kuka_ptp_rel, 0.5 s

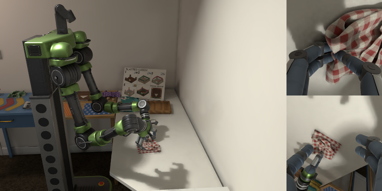R joints 32 9 118 58 -97 140, 509 -315 172, 17 34 -93, -78 -54 -34, 75, tips 0 -46 146, 12 45 147, -12 45 147. L joints -20 11 91 48 -77 115, 518 -56 16, 2 -24 -97, 10 -97 24, 0, tips 0 6 142, 12 -6 144, -12 -7 144. Torso joints 583. Base. Camera 427 -1431 914, 5 92 -38, 100 -5 0

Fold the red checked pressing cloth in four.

R: GRIP(74.7)
L: PTP_REL {A1 -0.66, A2 0.72, A3 4.43, A4 -1.66, A5 -2.80, A6 4.63}
